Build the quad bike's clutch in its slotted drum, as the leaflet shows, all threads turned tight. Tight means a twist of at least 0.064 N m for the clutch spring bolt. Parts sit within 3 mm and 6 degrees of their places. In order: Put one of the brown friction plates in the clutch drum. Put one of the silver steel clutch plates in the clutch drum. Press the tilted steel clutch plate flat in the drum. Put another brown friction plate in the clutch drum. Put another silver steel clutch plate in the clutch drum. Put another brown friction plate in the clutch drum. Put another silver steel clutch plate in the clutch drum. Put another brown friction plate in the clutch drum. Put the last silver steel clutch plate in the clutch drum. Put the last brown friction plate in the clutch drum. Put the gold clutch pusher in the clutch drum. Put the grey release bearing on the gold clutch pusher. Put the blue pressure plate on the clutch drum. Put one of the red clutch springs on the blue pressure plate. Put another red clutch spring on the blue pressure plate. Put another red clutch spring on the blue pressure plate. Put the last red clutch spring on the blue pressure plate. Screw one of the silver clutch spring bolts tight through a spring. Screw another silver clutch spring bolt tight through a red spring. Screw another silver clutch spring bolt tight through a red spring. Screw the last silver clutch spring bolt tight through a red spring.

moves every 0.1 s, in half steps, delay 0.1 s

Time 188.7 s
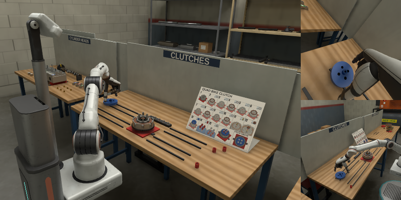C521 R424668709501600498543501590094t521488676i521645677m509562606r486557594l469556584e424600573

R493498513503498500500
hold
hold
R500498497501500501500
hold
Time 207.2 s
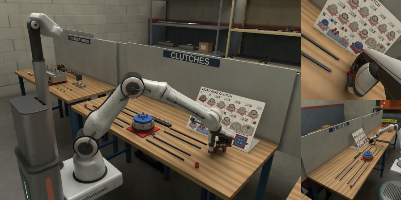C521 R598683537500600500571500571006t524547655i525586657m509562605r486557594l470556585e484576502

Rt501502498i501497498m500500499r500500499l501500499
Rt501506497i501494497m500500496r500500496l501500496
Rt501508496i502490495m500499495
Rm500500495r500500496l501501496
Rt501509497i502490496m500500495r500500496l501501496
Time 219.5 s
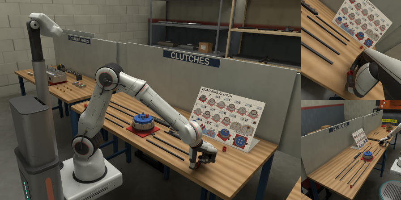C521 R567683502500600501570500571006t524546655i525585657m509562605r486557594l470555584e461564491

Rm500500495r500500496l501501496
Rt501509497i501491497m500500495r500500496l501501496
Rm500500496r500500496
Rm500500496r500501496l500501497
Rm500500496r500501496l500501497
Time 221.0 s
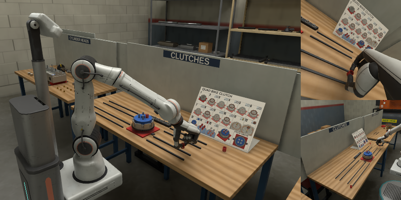C521 R549668527501600499583500556004t524548654i526583656m509564589r486560580l469559572e432558498

R449464573501516501500
R451466570501516501500
R453466569501516501500
R453466569501514501500
R451468570500514503500
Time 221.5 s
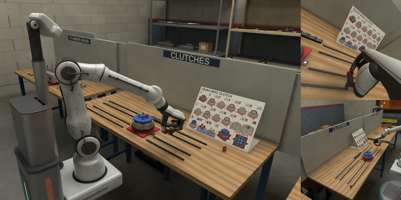C521 R535658548501600500590499543004t524548654i526583656m509564589r486561580l469559572e417559492

R447468577500518503500
R444468583501518501500
R440472590500520500500
R434480599501522501500
R430490606501522501500
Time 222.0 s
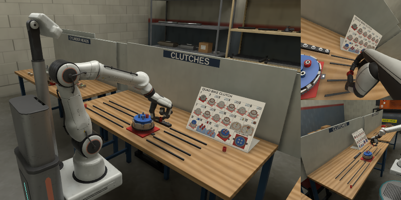C521 R520650570501600500596499528004t524548654i526583656m509564589r486561580l469559572e418560486

R429500607500522503500
R430510603500522503500
R433518597500520503500
R444520580500516503500
R460516559501512504500
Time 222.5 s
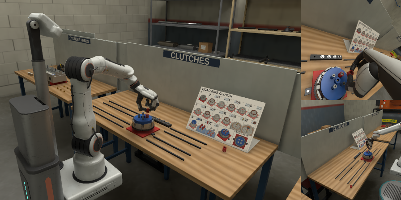C521 R502650596502600500600499508004t524548654i526583656m509564589r486561580l469559572e430558499

R477510534501508504500
R491504511
hold
hold
hold
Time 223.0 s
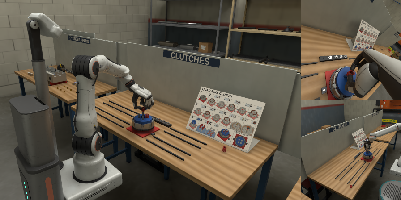C521 R494652608500600500600500500004t524548654i526583656m509564589r486561580l469559572e433559507

Rt502509497i501491495
R501498496
hold
hold
R501500499
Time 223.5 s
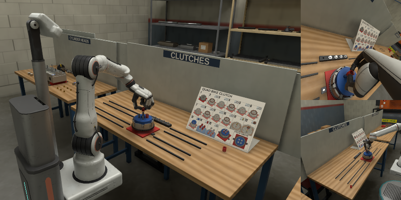C521 R494652607500600500600500500004t525548654i526583656m509564589r486561580l469559572e433559507

R503506500
R503510500
R501512499
R501510499
R501506499
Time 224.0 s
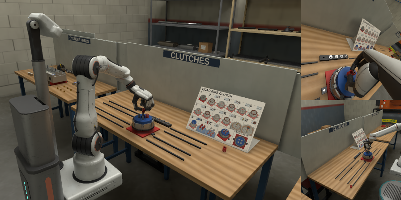C521 R495655608500600500600500500004t525548654i526583656m509564589r486561580l469559572e433559508

hold
hold
R503496497
R503494497
hold
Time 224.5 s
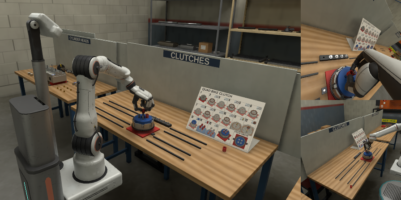C521 R495655608500600500600500500005t525548654i526583656m509564589r486561580l469559572e433559508

R503498497
R503506497
R503510497
R503508497
hold
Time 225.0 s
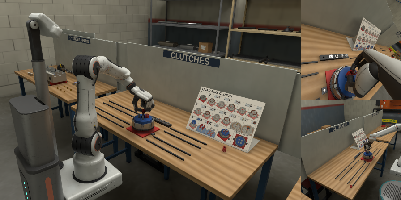C521 R495656608500600500600500500005t525547654i526583656m509564589r486561580l469559572e433559509

hold
R503510497
R503520497
R503524497
R503522497
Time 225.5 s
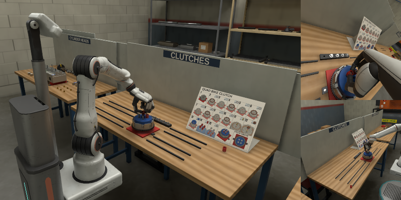C521 R495659608500600500600500500005t525547654i526582655m509564589r486561580l469559572e434559509

R503512497
R503504497t501507498i501494498
Rt500502499i500498499
Rt500499500i500501500
Rt500499500
Rt500499500i500502500
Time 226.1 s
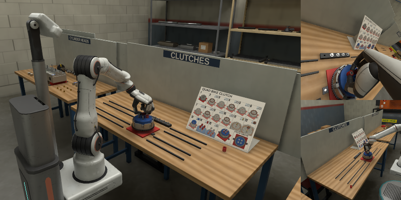C521 R495661608500600500600500500007t525545654i526583655m509564589r486561580l469559572e434559510

Rt500498500i499503500
Rt500497500i499504500
Rt500497500
hold
Rt500501500i500502500m500498507r500500504l500499502
Ri500502501m500499508r500499506l501497508
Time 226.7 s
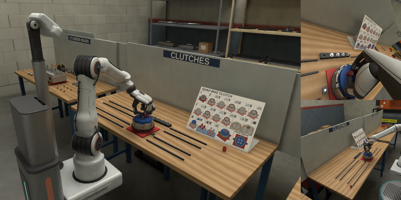C521 R495662608500600500600500500013t525541654i525587656m509564589r486561580l469559572e434559510

Ri500502501m500501510r500497510l501498505
Rm500500509l501498508
Rm500499507r500500504l501499506
Rm500500503r500500503
Rm500500502
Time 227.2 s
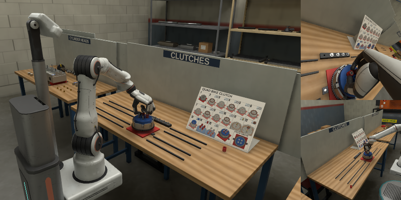C521 R495662608500600500600500500012t525543654i525590656m509562602r486558590l469556582e434559510

Rm500500502r500499502
Ri500501500r500499502l500500501
hold
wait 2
R504472496
R516446490500496500500t499498500i499502500
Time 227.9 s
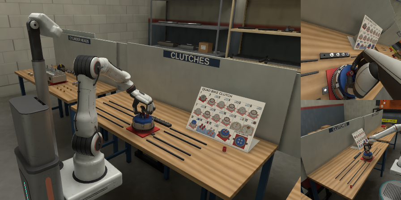C521 R495661607500600500600500500012t525543654i525591657m509562605r486557593l469556585e434559510

R550444471500490500500
R582460450500484500500t500498500
R602472438501482501500
R606476434500480500500
R609484434501480499500
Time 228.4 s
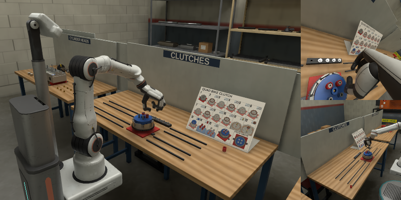C521 R511650599499600500599501511015t524541654i524593657m509562605r486557593l469556585e432558502

R608492436501480499500
R607504434500480497500
R605514436501482496500
R605524436503482497500
R605532436501482499500
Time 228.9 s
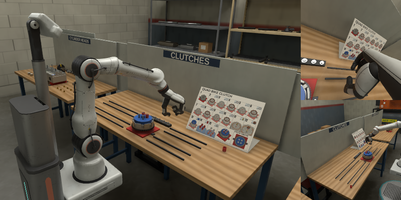C521 R543650580499600500595501532015t524541654i524593657m509562605r486557593l469556585e435558502

R606536437500482497500
R605538438501480496500
R602538438501480496500
R605538436500482497500
R604538437501482499500
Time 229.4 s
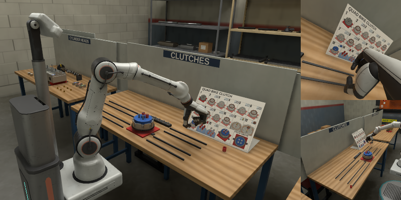C521 R572660563499600499587501549015t525541654i524593657m509562605r486557593l469556585e452561507

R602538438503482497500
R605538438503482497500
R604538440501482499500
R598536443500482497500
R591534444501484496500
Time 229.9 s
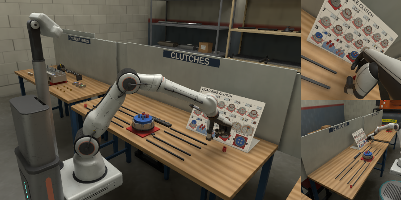C521 R598670548498600500578502563015t525541654i524593657m509562605r486557593l469556585e479573506

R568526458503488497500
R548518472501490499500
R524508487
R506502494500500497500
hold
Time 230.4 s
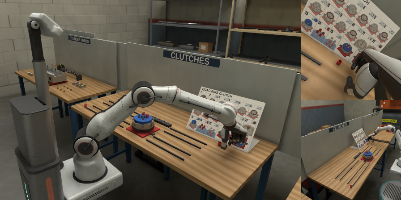C521 R615676538499600500570501571015t525541654i524593657m509562605r486557593l469556585e496587503

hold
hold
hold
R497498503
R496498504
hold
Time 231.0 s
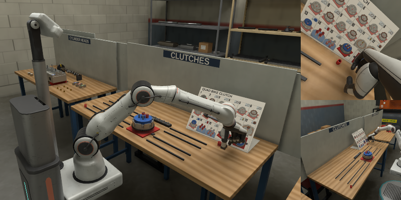C521 R615676538500600500571500571015t525541654i524593657m509562605r486557593l469556585e495586503

hold
hold
R496488513
R493482527
R488490545
R485504559
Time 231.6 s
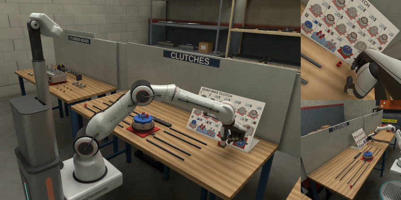C521 R614674541500600500571500571015t525541654i524593657m509562605r486557593l469556585e494586504

R487510555
R490506541
R494502520
hold
hold
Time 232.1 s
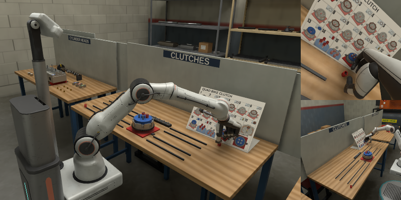C521 R612676553500600500571500571015t525541654i524593657m509562605r486557593l469556585e493585509

hold
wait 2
R496496499
hold
R499496499
hold
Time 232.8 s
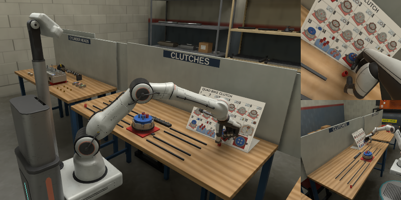C521 R611676553500600500571500571015t525541654i524593657m509562605r486557593l469556585e493585508

hold
R490512507
R484526515
R487532513
R491528506
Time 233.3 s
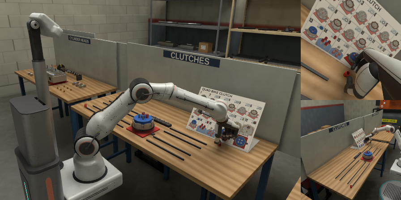C521 R611678554500600500571500571015t525541654i524593657m509562605r486557593l469556585e493585509

R496518501
Rt500504500i501497500
Rt500506500i501495500
hold
Ri500495500
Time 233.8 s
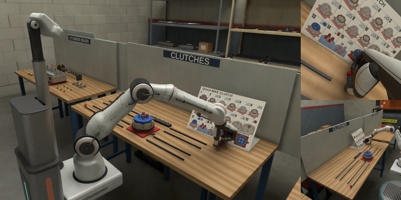C521 R609683555500600500571500571011t525544655i525590657m509562605r486557593l469556585e493586509

Ri500495500
Rt500501500i500495500
Rt500498500i500499500
Rt500502498i501497498m500500499r500500499l501500499
Rt500507497i501493496m500499495r500500496l501501496
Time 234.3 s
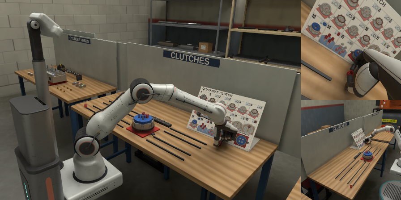C521 R609683555500600500571500571006t525546655i525585657m509562605r486557593l469556585e493586509

Rt501510496i502491495
Rm500500495r500500496l501501496
Rt501510497i502491496m500500495r500500496l501501496
Rt501509497r500500496
Rm500500496r500501496l500501497
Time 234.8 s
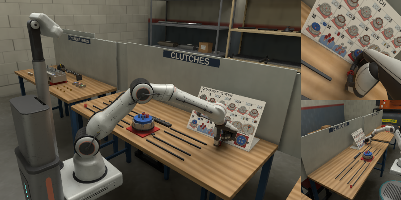C521 R609683555500600500571500571003t525548653i526584656m509562598r486557588l470557579e493586509

Ri501490496m500500496r499501496l500500497
R497496500
R489484503500502500500m500500496r499501496l500501497
R474472508500504500500
R446466519500510500500m500501497l500501498
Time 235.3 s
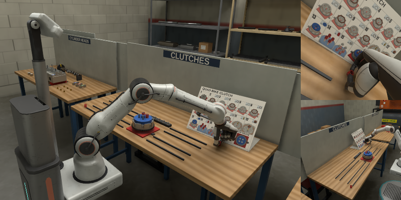C521 R609683555500600500571500571003t525548654i525583656m509562593r486558583l470557575e492585509

R415470528500516500500m500502498r500502498l500501498
R398470533499520499500
R388470537497520500500
R384468539499520501500
R385468537499522501500
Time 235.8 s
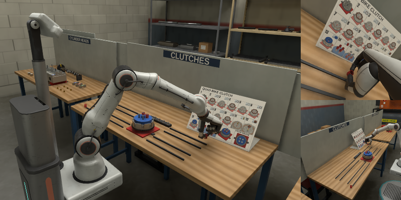C521 R590675562501600501580499560004t525548654i525583656m509564589r486560579l469560572e471569510

R389470536499522501500
R394472535497520503500
R395472536499520504500
R395470536499520504500
R389468536499520501500
